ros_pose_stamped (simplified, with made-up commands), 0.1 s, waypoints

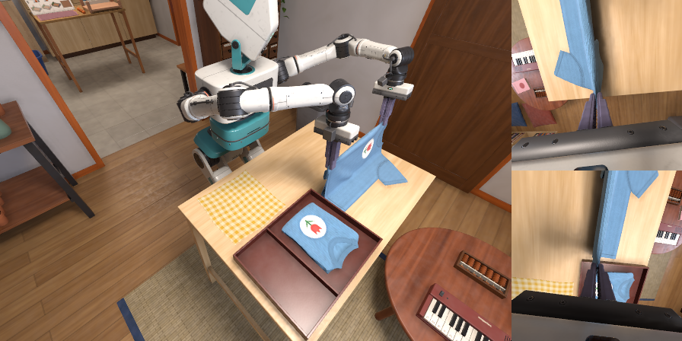R 551 -12 928, 15 0 -99, 99 1 15, 5. L 548 374 929, 15 0 -99, -99 -1 -15, 4. Base. Camera 806 -603 1504, -51 47 -72, 67 74 1
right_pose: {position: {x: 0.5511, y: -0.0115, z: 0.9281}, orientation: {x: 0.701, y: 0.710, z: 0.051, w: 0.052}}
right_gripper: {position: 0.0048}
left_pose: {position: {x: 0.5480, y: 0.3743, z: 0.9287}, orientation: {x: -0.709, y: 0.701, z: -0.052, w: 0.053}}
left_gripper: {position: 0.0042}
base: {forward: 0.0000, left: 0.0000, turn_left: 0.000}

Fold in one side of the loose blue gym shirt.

right_pose: {position: {x: 0.5424, y: -0.0122, z: 0.9201}, orientation: {x: 0.701, y: 0.710, z: 0.050, w: 0.048}}
right_gripper: {position: 0.0069}
left_pose: {position: {x: 0.5398, y: 0.3749, z: 0.9207}, orientation: {x: -0.709, y: 0.701, z: -0.047, w: 0.053}}
left_gripper: {position: 0.0000}
base: {forward: 0.0006, left: -0.0001, turn_left: 0.001}
